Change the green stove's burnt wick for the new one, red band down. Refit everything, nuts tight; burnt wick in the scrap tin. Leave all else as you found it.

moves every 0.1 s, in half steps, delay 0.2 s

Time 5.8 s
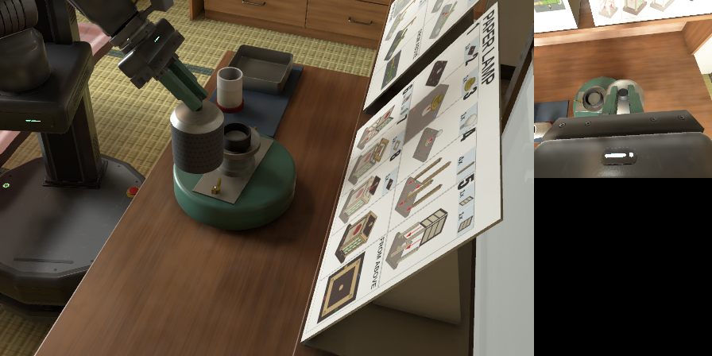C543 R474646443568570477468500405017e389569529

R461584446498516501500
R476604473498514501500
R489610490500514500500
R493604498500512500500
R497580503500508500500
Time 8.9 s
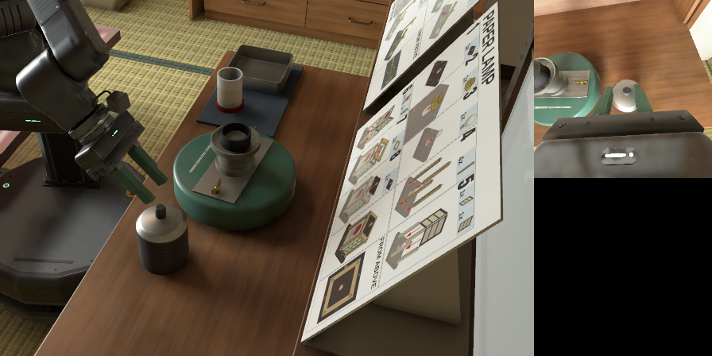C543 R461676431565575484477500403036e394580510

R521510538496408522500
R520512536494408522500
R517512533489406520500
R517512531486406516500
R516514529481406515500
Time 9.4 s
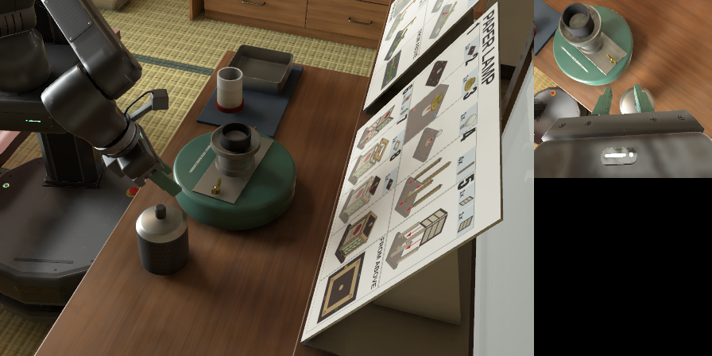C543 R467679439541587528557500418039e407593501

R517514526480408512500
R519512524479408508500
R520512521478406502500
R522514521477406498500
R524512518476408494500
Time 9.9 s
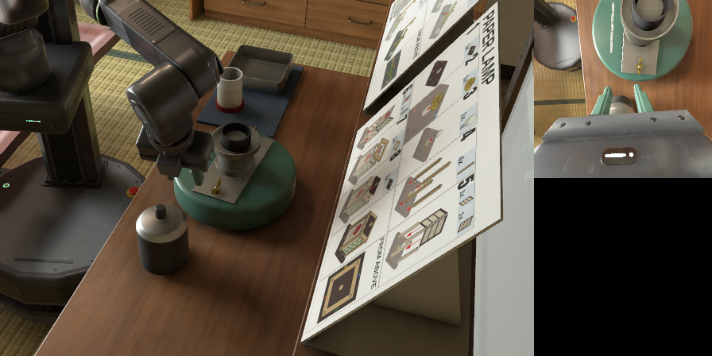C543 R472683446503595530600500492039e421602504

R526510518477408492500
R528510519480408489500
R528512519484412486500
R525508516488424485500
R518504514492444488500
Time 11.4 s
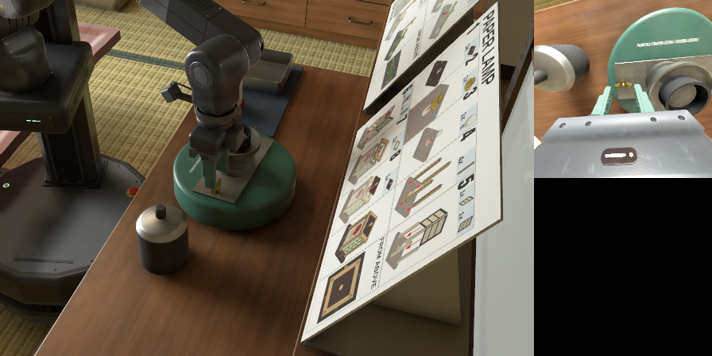C543 R483691453500600500539500592039e426596516

R499514502
hold
hold
hold
hold
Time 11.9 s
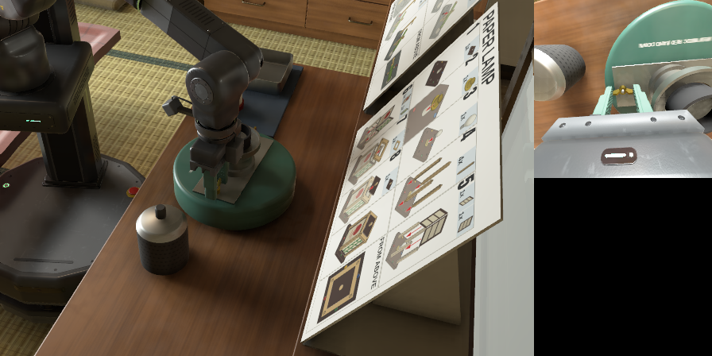C543 R483696453500600500539500592033e427598515

R498498501499482498500
R499498502499436498500
R499498502500398500500
R499498502500384500500
R499498502500380500500
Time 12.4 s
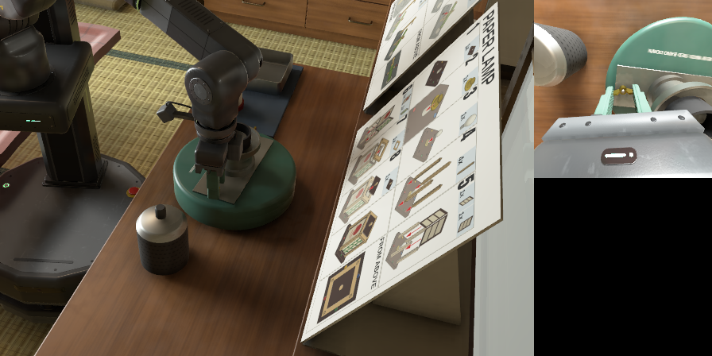C543 R483696453500600500497500600033e427598515

R499498502500380500500
R499498502500382500500
R499498502500382500500
R498498501500398500510
R498498501500444500506
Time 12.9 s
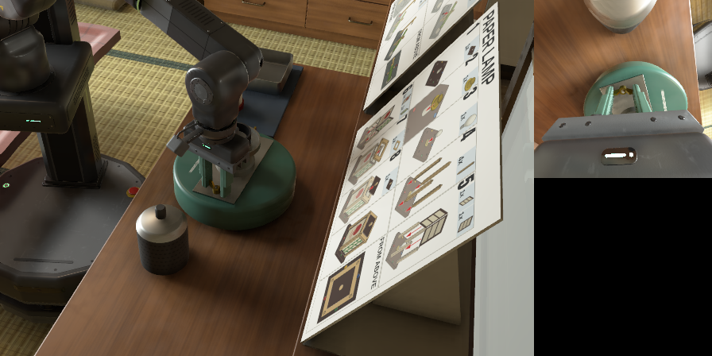C543 R483696453500600500409500541033e427598515

hold
hold
R499498502
hold
R499498502500518500500
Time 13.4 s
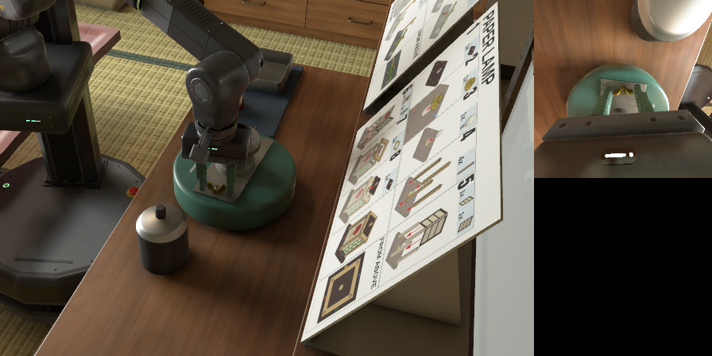C543 R483696453500600500402500518039e427598515

R498498501500564500500
R498498501500602500500
R499498502500618500500
R499498502500620500500
R499498502500618500500
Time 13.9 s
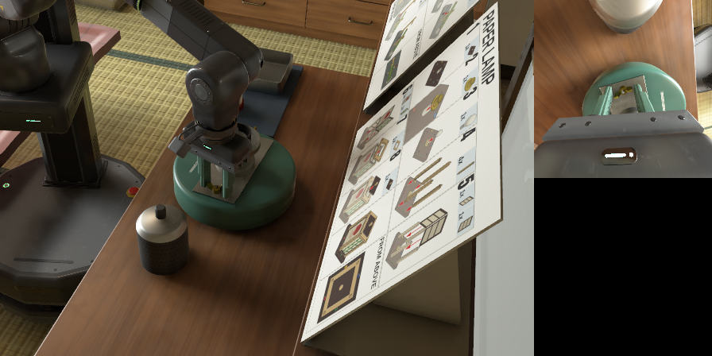C543 R483696453500600501433500574039e427598515

R498498501500618500500
R498498501500620500500
R498498501500620500500
R499496502500618500500
R499496502500618500500
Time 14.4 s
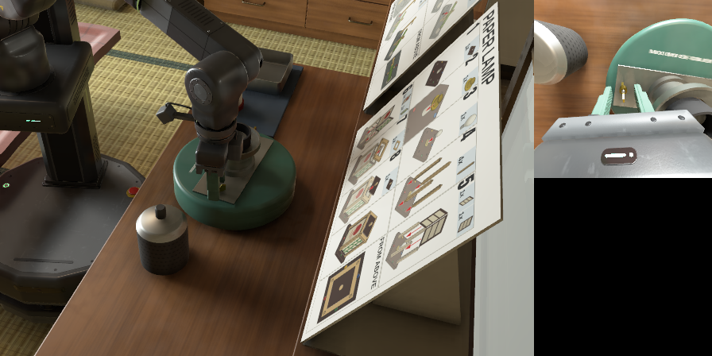C543 R483696453500600500538500593039e427598515

R499498502500620500500
R499498502500620500500
R499498502500618500500
R498498501500600500485
R498498501500554500500
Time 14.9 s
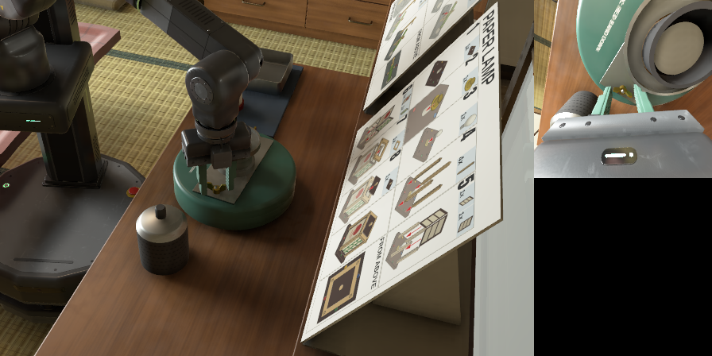C543 R484696453500600500600500506039e427598515

R498498501500516500500
hold
hold
hold
R499498502499482498500
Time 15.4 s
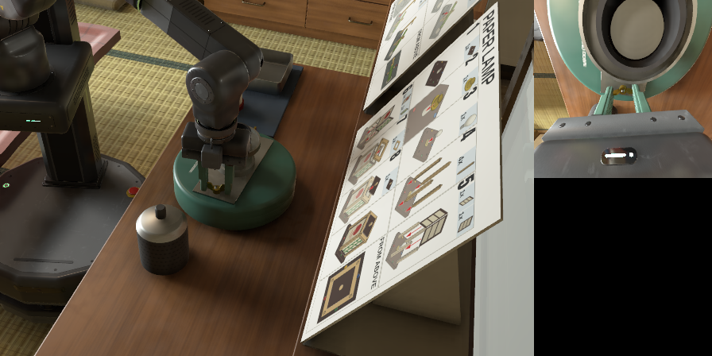C543 R483696453500600500598500482033e427598515

R499498502499436498500
R499498502500396500500
R499498502500382500500
R499498502500382500500
R499498502500382500500
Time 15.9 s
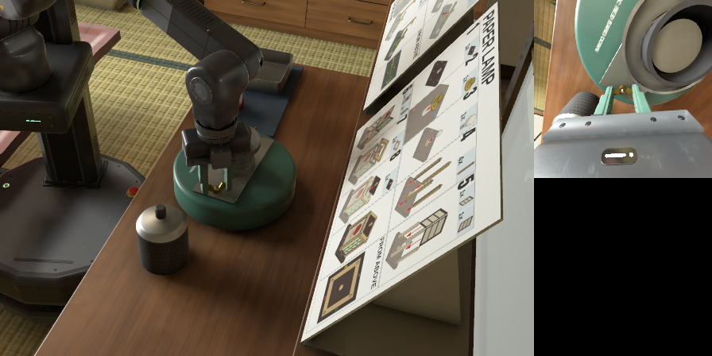C543 R483696453500600500589500546033e427598515

R499498502500380500500
R499498502500380500500
R499498502500382500500
R499498502500382500500
R498500501500380500500
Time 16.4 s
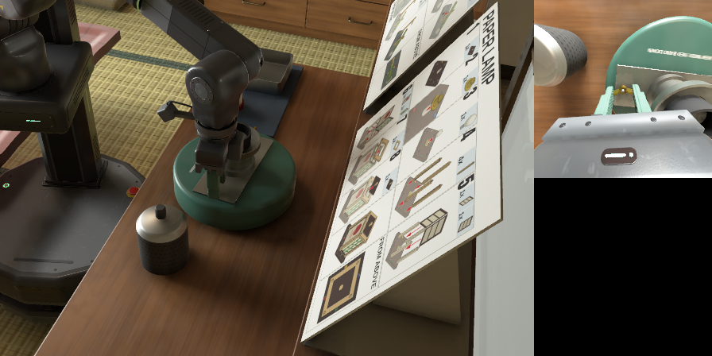C543 R484696453500600500498500600033e427598515

R498500501500380500500
R498500501500380500500
R498500501500380500500
R498500501500400500510
R498500501500446500506
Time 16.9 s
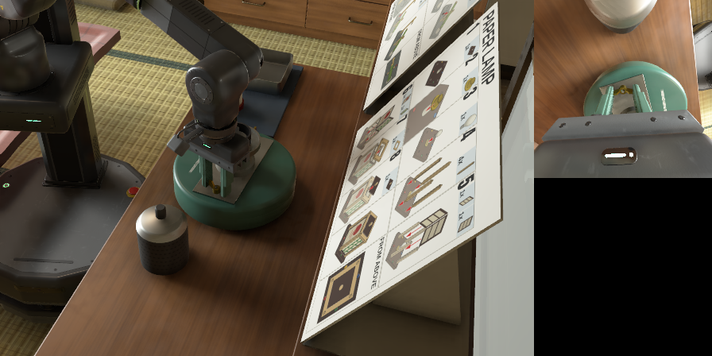C543 R483696453500600500409500541033e427598515

hold
hold
R499498502500518500500
R499496502500564500500
R499496502500604500500
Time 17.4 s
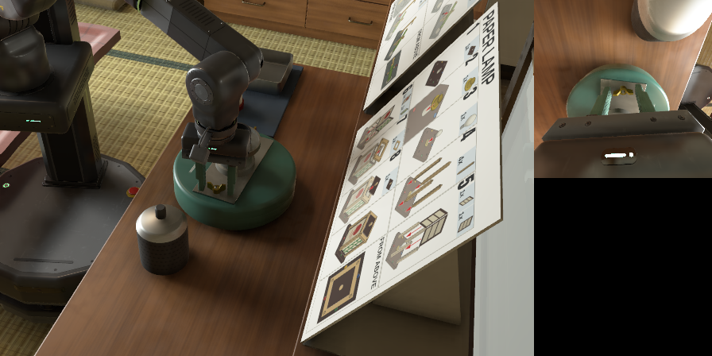C543 R483696453500600500403500523039e427598515

R498498501500618500500
R498498501500618500500
R499498502500618500500
R499498502500620500500
R499498502500620500500
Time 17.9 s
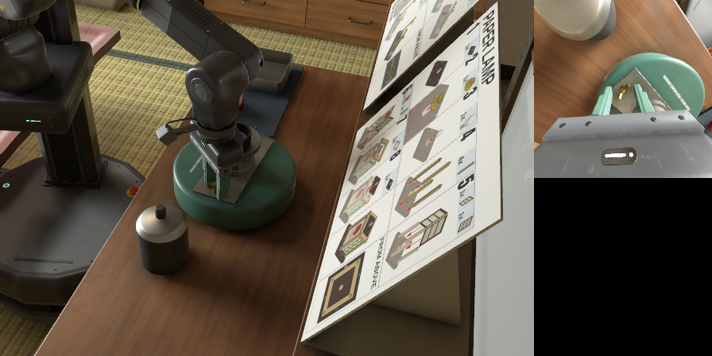C543 R483696453500600500471500596039e427598515

R498498501500618500500
R498498501500618500500
R498498501500620500500
R499498502500620500500
R499498502500618500500
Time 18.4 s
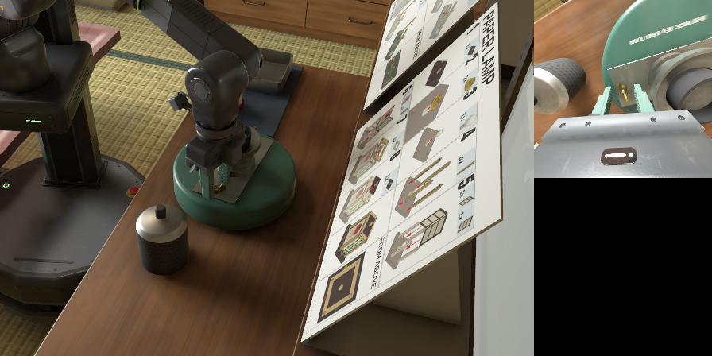C543 R483696453500600500574500567039e427598515

R499498502500618500500
R498498501500600500485
R498498501500556500500
hold
R499498502
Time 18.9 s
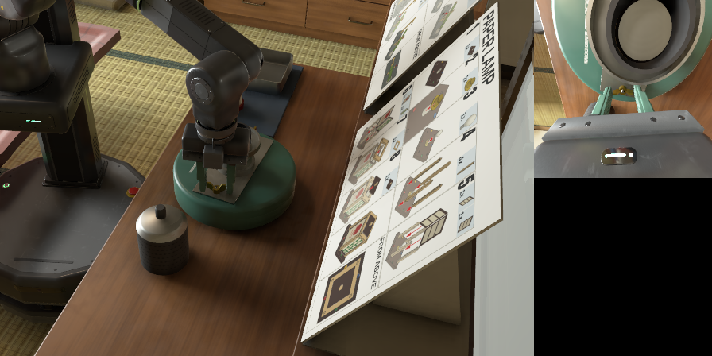C543 R483696453500600500598500483039e427598515

hold
hold
R499498502500480500500
R499498502499436498500
R499498502499398498500
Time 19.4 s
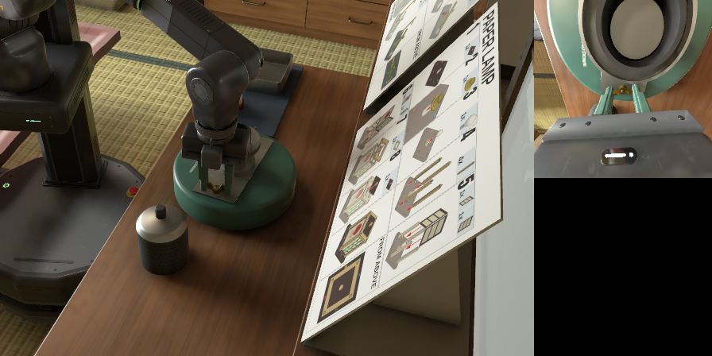C543 R483696453500600500599500488033e427598515

R499498502500382500500
R499498502500380500500
R499498502500382500500
R499498502500382500500
R499498502500380500500
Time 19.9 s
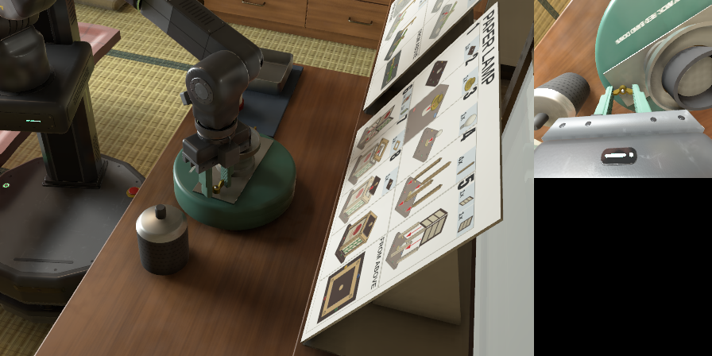C543 R484696453500600500560500580033e427598515

R497498503500380500500
R497498503500382500500
R496498501500382500500
R496498501500380500500
R498498501500380500500
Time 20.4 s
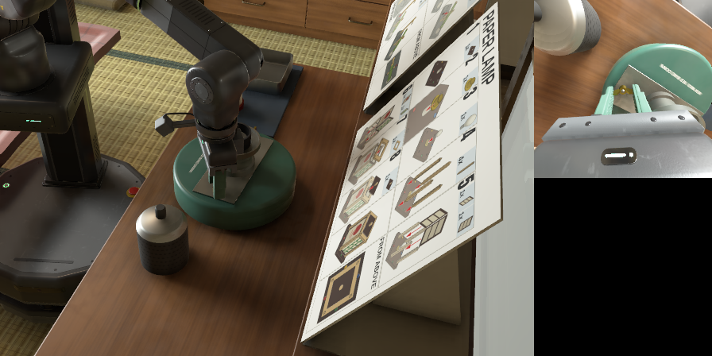C543 R484696453500600500455500589033e427598515

R498498501500380500500
R498498501500400500500
R498498501500446500500
hold
hold
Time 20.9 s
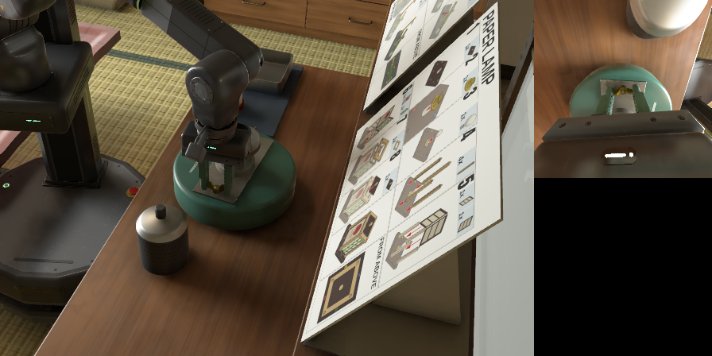C543 R483696453500600500402500519033e427598515

R498498501500500500510
R498498501500500500506
hold
hold
R498498501500504500500
R499500502500540500500
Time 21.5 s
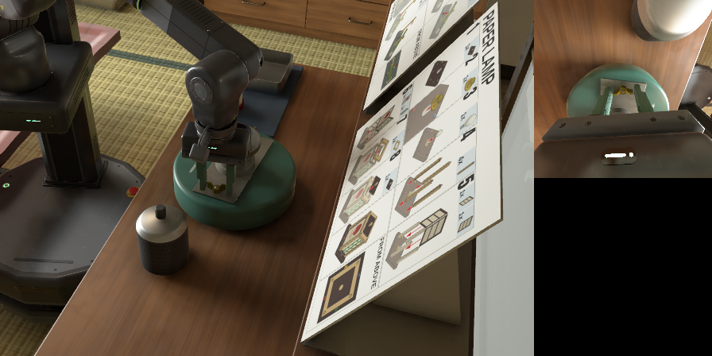C543 R483696453500600500402500518039e427598515

R499498502500586500500
R499498502500612500500
R499498502500620500500
R499498502500620500500
R499498502500618500500
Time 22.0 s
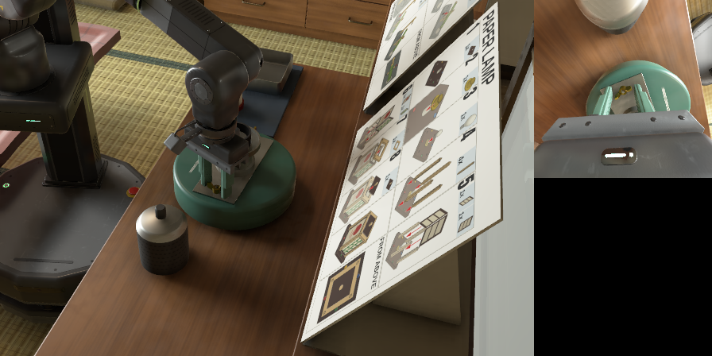C543 R483696453500600500442500581039e427598515

R498498501500618500500
R498498501500620500500
R498498501500620500500
R499498502500620500500
R499498502500618500500
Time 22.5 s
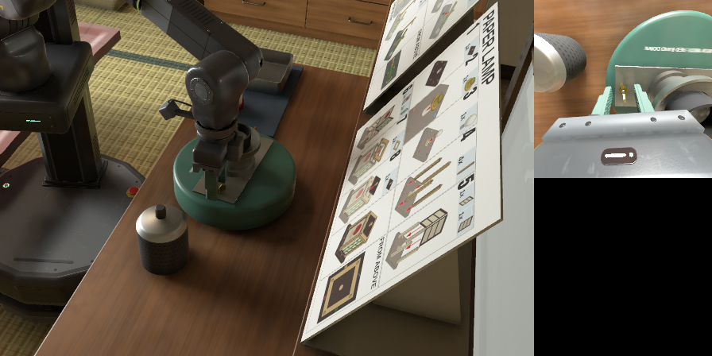C543 R483696453500600500548500588039e427598515

R499498502499618498500
R498498501499620498500
R498498501500616500485
R498498501500578500500
R499498502500532500500
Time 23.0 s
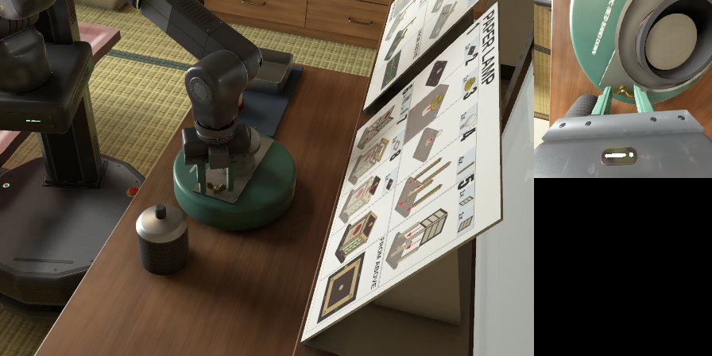C543 R483696453500600500600500496039e427598515

hold
hold
hold
R499498502500496500500
R499498502500460500500
R499498502500412500500
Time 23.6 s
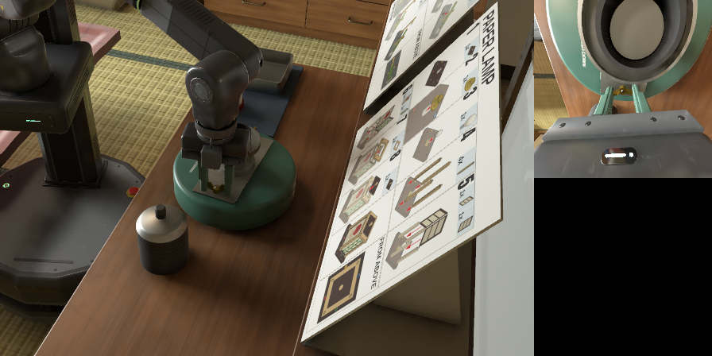C543 R483696453500600500598500482033e427598515

R499498502500386500500
R499498502500382500500
R499498502500382500500
R499498502500380500500
R499498502500380500500
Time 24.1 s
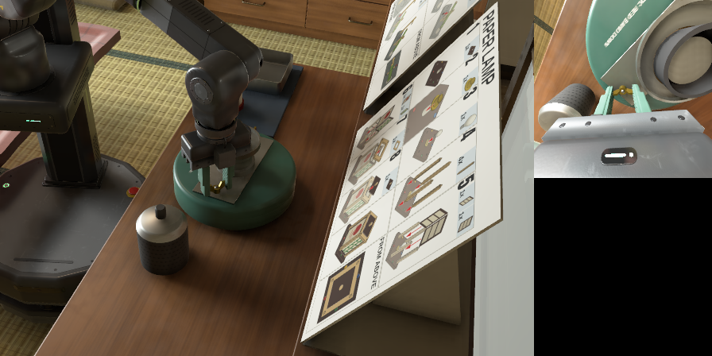C543 R484696453500600500577500564033e427598515

R499498502500380500500
R499498502500380500500
R499498502500382500500
R498498501500382500500
R498498501500380500500
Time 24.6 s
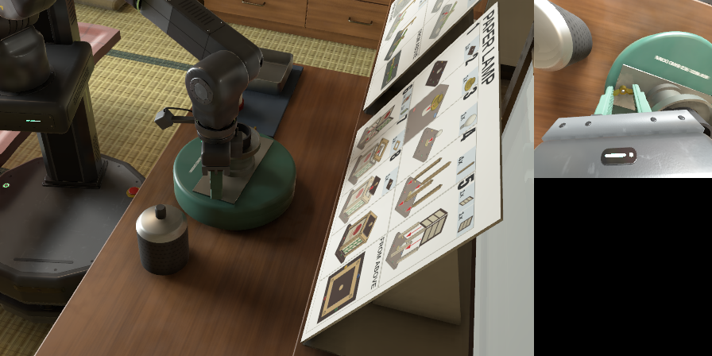C543 R484696453500600500475500597033e427598515

R498498501500380500500
R498498501500384500510
R498498501500422500506
R498498501500468500500
hold
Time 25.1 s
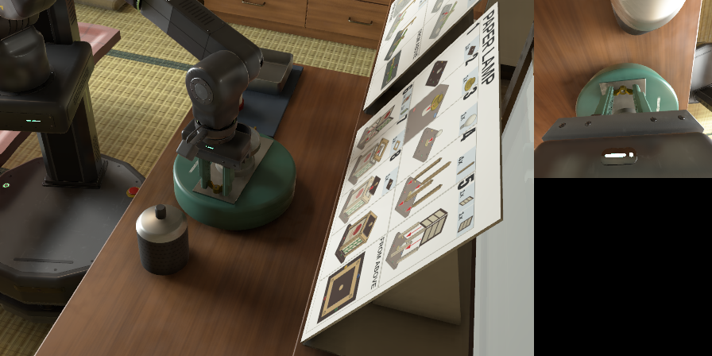C543 R483696453500600500403500524036e427598515

R499498502500504500500
R499498502500540500500
R499498502500588500500
R499498502500614500500
R498498501500618500500
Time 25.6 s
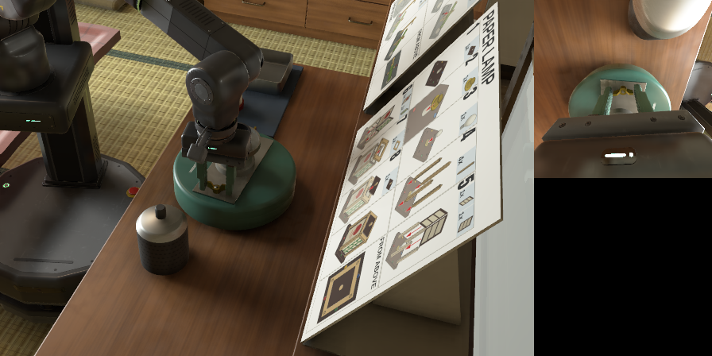C543 R483696453500600501408500538039e427598515

R498498501500618500500
R499498502500620500500
R499498502500620500500
R499498502500618500500
R498498501500618500500
